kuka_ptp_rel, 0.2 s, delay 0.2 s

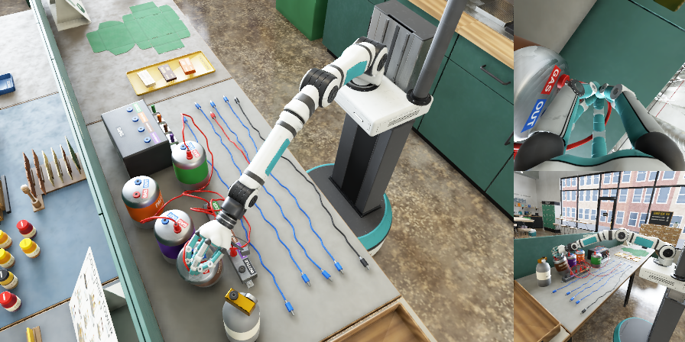R joints -24 71 46 -3 1 28, 931 385 231, 81 36 -46, 55 -21 81, 9, tips 0 -12 147, 2 -1 143, 10 8 147, -8 9 147, -12 -2 145. Torso joints 747. Base. Camera 1008 910 1285, -30 -56 -78, -88 47 0

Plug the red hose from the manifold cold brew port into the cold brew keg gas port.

PTP_REL {A1 0.42, A2 -2.10, A3 3.91, A4 -3.92, A5 -1.84, A6 3.71}
GRIP(0.0)
